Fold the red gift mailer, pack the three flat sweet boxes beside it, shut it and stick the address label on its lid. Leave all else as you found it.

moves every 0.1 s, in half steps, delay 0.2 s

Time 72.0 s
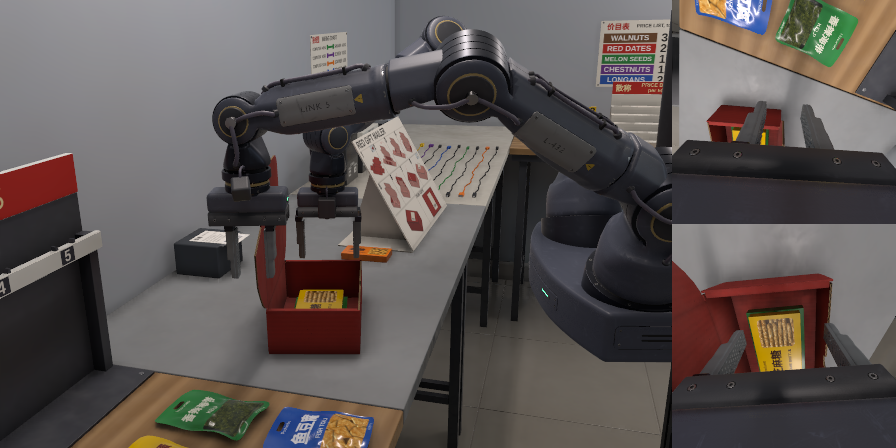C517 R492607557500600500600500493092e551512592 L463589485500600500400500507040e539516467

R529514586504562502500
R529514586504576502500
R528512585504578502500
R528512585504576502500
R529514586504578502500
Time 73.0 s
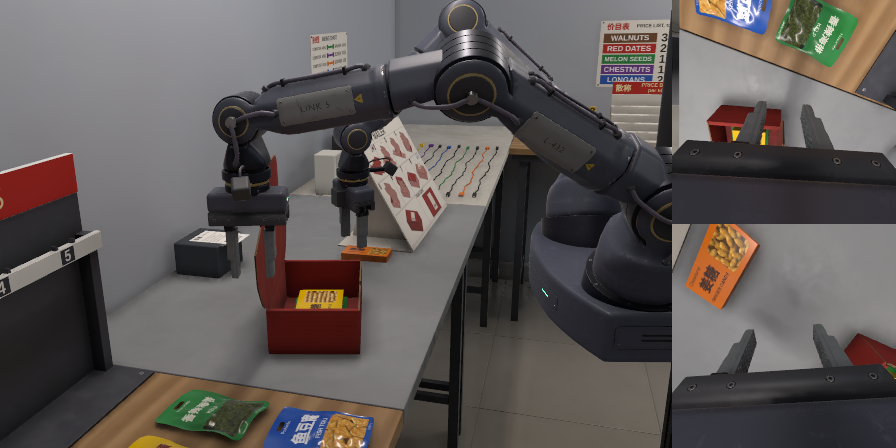C517 R506615601500600505535505407067e563503606 L463589485500600500400500507040e539516467

R527514582504574502500
R523510567504560502500
R517506546504544502500
R509502522502522501500
hold
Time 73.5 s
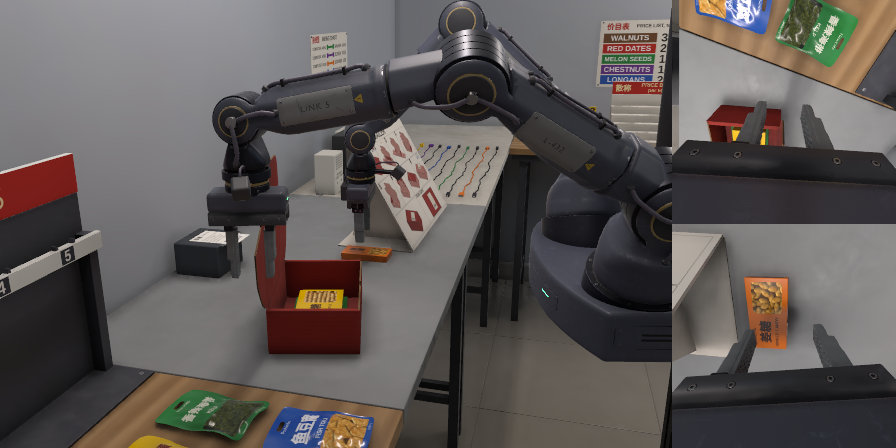C517 R512618621502600508474508404067e565503610 L463589485500600500400500507040e539516467

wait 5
R501498498
hold
hold
hold
R506532510
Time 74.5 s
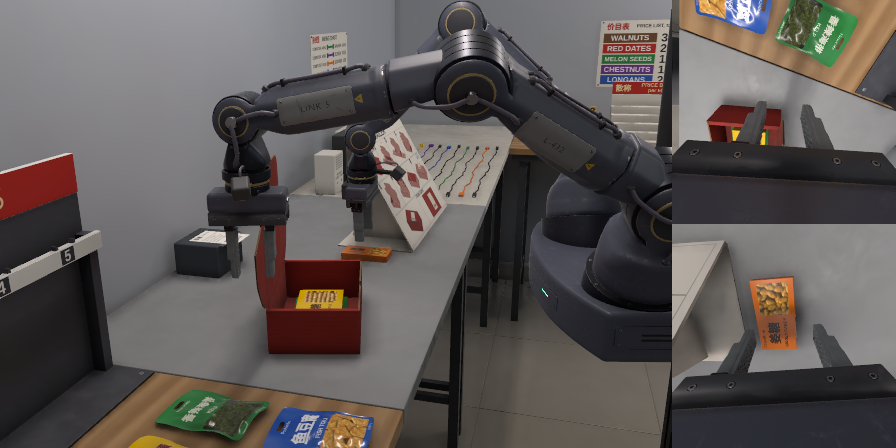C517 R512618622503600508468508406067e565503610 L463589485500600500400500507040e539516467

R510562520
R510572520
R505556512500500500497
R504530502
hold
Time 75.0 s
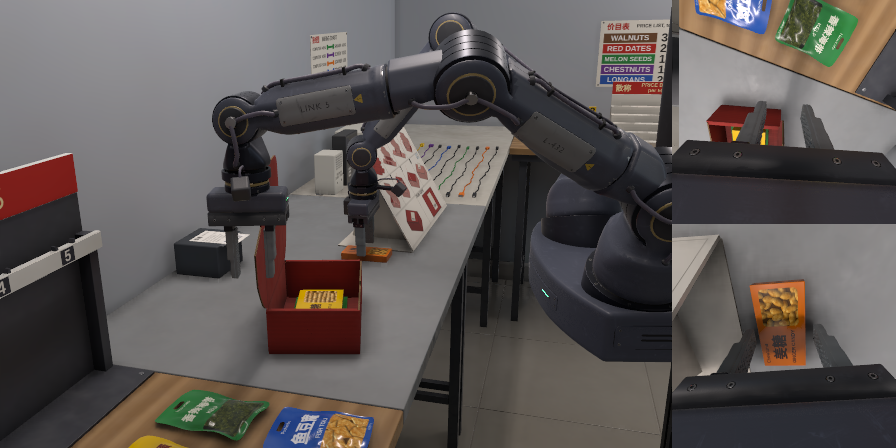C517 R513630626503600508468508405067e561509612 L463589485500600500400500507040e538516467

hold
R502498501502500501497
hold
R501498498500500500497
hold
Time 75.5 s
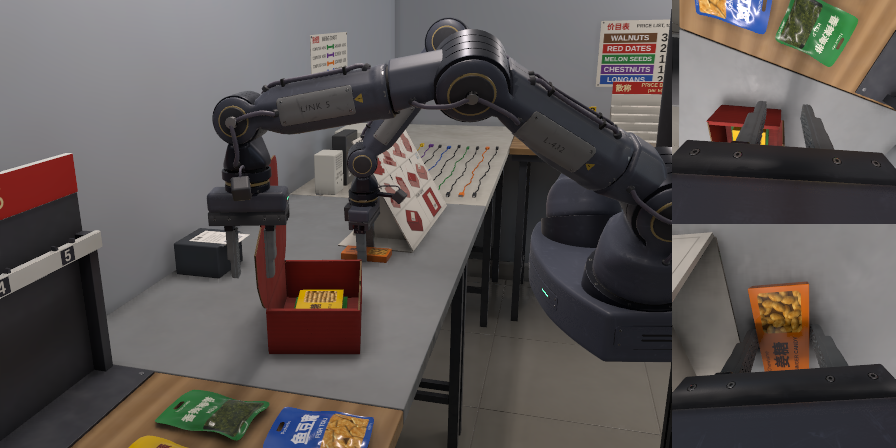C517 R513632626503600508468509406061e559511612 L463589485500600500400500507040e539516467

R503498499500500500497
hold
R500492496499500502500
R492460480491500505500
R488430465484500506500
R492442471487500505500
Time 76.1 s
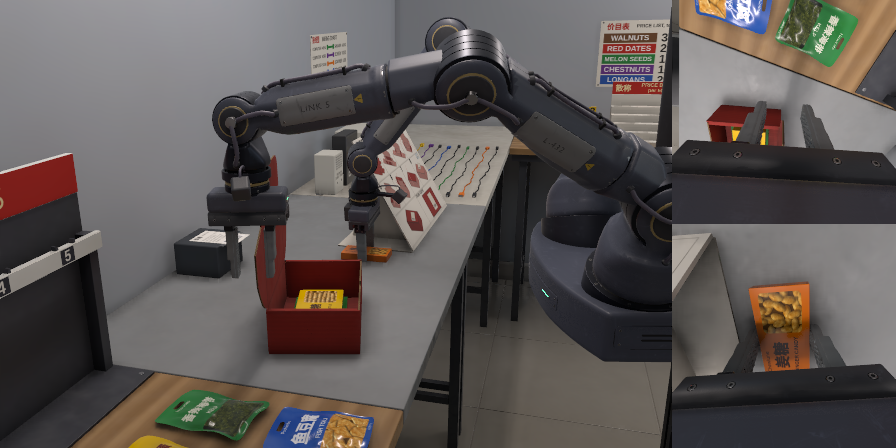C517 R513631625503600507468508405058e559511612 L463589485500600500400500507040e539516467

R498474486
R501496498
hold
hold
hold
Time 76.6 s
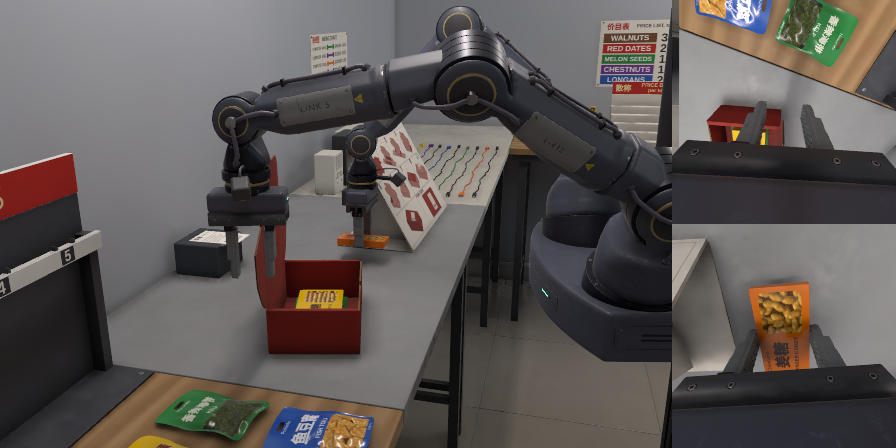C517 R511622621500600500468500405058e565506614 L463589485500600500400500507040e538516467

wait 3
R499478457500472500500
R497456416500444500500
R492442389500428500500
R493444392500428500500
R488450392500428500500
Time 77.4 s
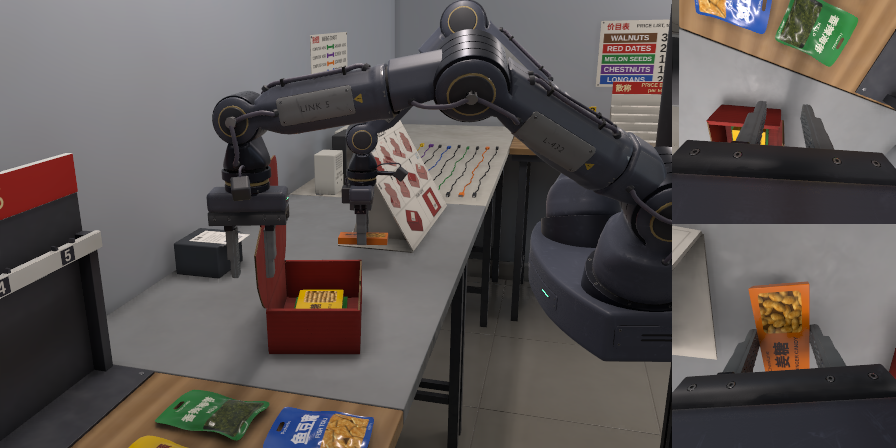C517 R511617610500600500493500400058e566503611 L463589485500600500400500507040e539516467

R483458389500428500500e492496476
R473468387500428500500
R466478388500430500500
R459488389500430500500
R454496389500428500500
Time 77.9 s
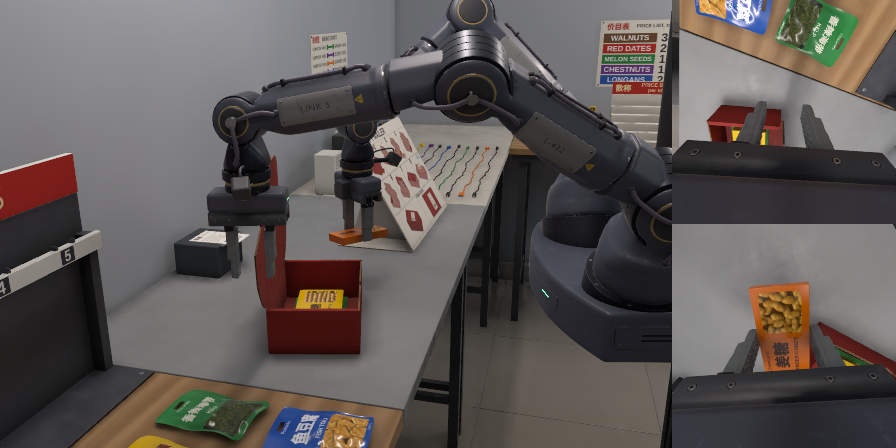C517 R506606582500600500554500416058e566500604 L463589485500600500400500507040e538516467

R453498392498428499500
R451500391497428501500
R452506394499430502500
R455516396499434502500
R463546413500454500500
